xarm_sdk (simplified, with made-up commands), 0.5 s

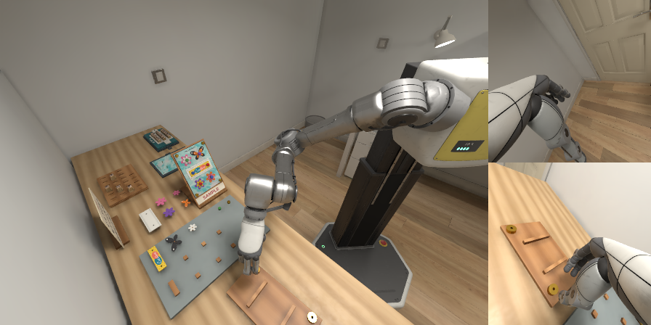R 290 -662 86, 1 0 -100, 94 -34 0, 36, tips 14 25 134, 25 76 136, 7 77 135, -11 43 71. L 593 356 474, 0 0 -100, -100 0 0, 104, tips 9 10 133, 25 -112 135, 7 -113 135, -11 -113 131. Base. Camera 587 -680 712, -78 0 -63, 4 100 -4
right.set_servo_cartesian([290.3, -661.6, 86.2, 179.8, -0.2, 70.3])
right.set_gripper_position(292)
right.move_thumb(14.3, 24.5, 134.0)
right.move_index(25.3, 76.1, 135.7)
right.move_middle(6.6, 76.7, 135.4)
right.move_ring(-10.8, 43.1, 71.0)
left.set_servo_cartesian([592.7, 355.8, 473.9, 179.8, 0.0, -90.0])
left.set_gripper_position(850)
left.move_thumb(8.8, 9.9, 133.1)
left.move_index(24.9, -112.5, 134.8)
left.move_middle(6.5, -112.6, 135.3)
left.move_ring(-11.3, -113.2, 131.3)
base.move(0.0, 0.0, 0.0)

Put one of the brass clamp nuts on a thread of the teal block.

right.set_servo_cartesian([290.1, -658.6, 49.6, 179.7, -0.2, 70.3])
right.move_thumb(14.1, 24.5, 134.0)
right.move_index(25.3, 75.5, 135.8)
right.move_ring(-10.8, 43.1, 71.1)
left.set_servo_cartesian([592.8, 355.6, 473.8, 179.9, 0.0, -90.0])
base.move(0.0, 0.1, 0.0)
